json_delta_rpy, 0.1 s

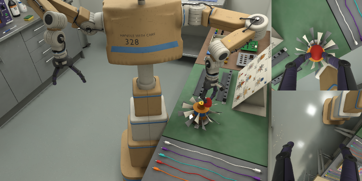R 271 -385 1167, 0 0 -100, 0 100 0, 126, tips 0 -74 146, 0 74 147. L 268 322 974, 1 0 -100, 53 -85 0, 25, tips 0 21 145, 0 -21 146. Base. Camera 1166 -28 1809, -77 -3 -63, 2 100 -8

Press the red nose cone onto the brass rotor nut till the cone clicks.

{"left": {"position": {"x": -10.2, "y": -4.9, "z": -2.4}, "grip": 0.08}}
